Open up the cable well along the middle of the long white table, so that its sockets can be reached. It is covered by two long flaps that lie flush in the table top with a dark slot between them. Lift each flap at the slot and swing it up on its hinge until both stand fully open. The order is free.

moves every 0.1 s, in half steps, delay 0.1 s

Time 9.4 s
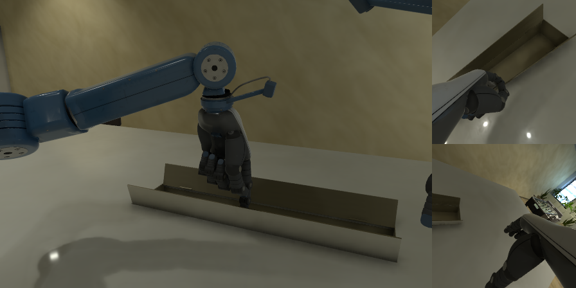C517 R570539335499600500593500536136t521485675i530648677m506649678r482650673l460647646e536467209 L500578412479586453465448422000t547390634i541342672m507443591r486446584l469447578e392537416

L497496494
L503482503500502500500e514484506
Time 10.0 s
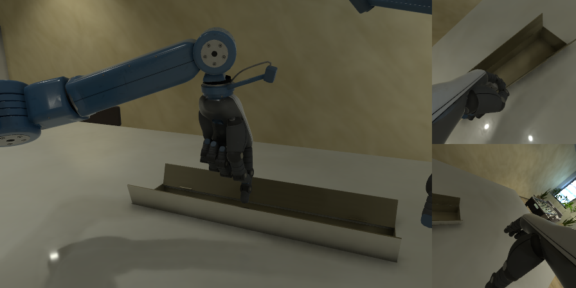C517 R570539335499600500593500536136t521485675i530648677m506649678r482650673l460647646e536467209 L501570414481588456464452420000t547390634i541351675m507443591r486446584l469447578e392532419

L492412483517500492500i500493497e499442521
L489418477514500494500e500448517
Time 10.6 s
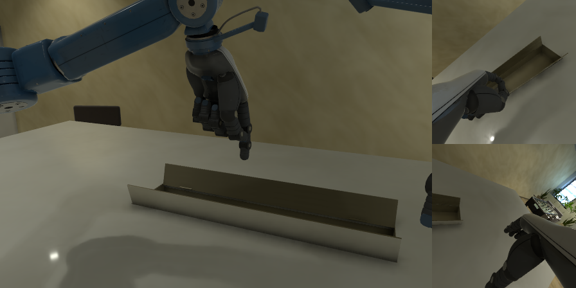C517 R570539335499600500593501536136t521485675i530648677m506649678r482650673l460647646e536467209 L499549410487595471462468413000t547390634i541344672m507443591r486446584l469447578e389516424

hold
hold
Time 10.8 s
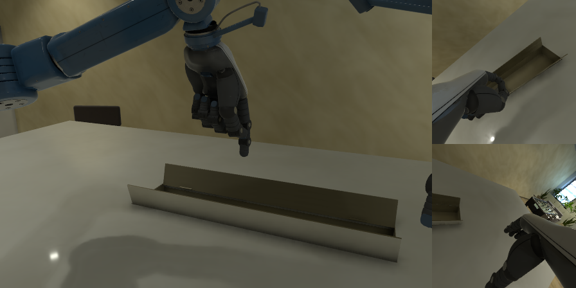C517 R570539335499600500593501536136t521485675i530648677m506649678r482650673l460647646e536467209 L499547409487595471462468413000t547390634i541344672m507443591r486446584l469447578e389515425

hold
L499496496
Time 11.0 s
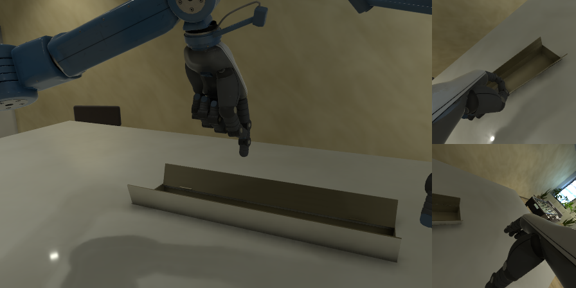C517 R570539335499600500593500536136t521485675i530648677m506649678r482650673l460647646e536467209 L499548410487595470462467414000t547390634i541344672m507443591r486446584l469447578e389515425

hold
L499496496
L500496494
hold
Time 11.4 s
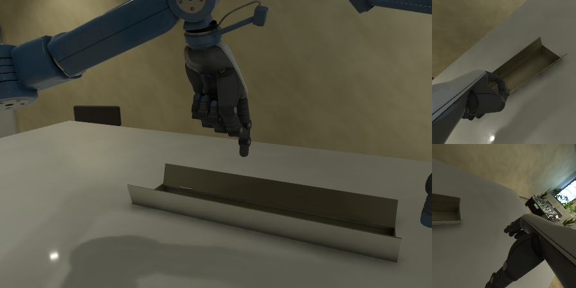C517 R570539335499600500593500536136t521485675i530648677m506649678r482650673l460647646e536467209 L499547409487595470462467414000t547390634i541344672m507443591r486446584l469447578e389515425

hold
hold
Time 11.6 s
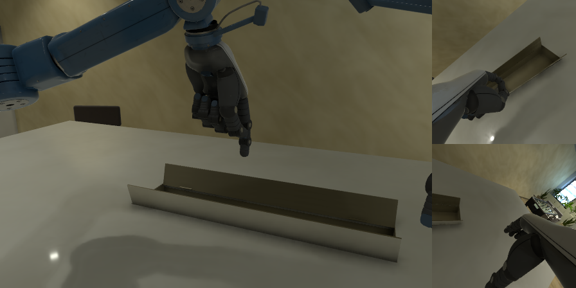C517 R570539335499600500593500536136t521485675i530648677m506649678r482650673l460647646e536467209 L499547409487595470462467414000t547390634i541344672m507443591r486446584l469447578e390515425

hold
hold
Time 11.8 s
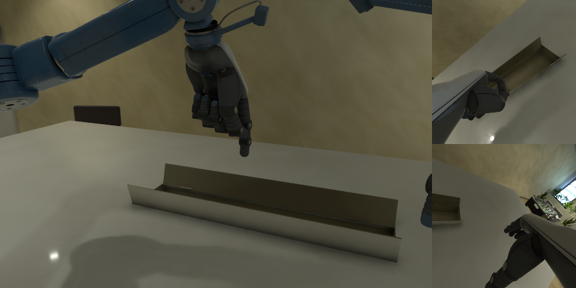C517 R570539335499600500593500536136t521485675i530648677m506649678r482650673l460647646e536467209 L499547409487595470462467414000t547390634i541344672m507443591r486446584l469447578e390515425

hold
hold
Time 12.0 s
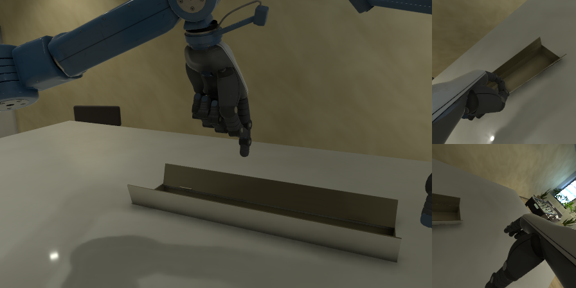C517 R570539335499600500593500536136t521484675i530648677m506649678r482650673l460647646e536467209 L499547409487595470462467414000t547390634i541344672m507443591r486446584l469447578e390515425

hold
hold
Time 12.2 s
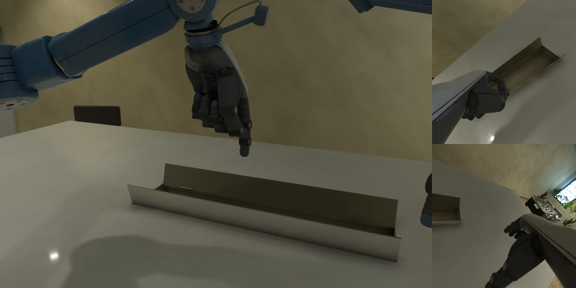C517 R570539335499600500593500536136t521485675i530648677m506649678r482650673l460647646e536467209 L499547409487595470462467414000t547390634i541344672m507443591r486446584l469447578e390515425

done
